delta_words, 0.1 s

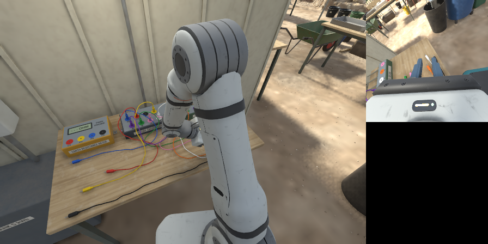R 141 564 458, 82 52 23, 8 30 -95, 24. Base. Camera 732, 0 72 69, 100 0 0

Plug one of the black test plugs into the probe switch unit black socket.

R right 11 down 54 tipnear 10 ccw 11 tipright 4 B500500500
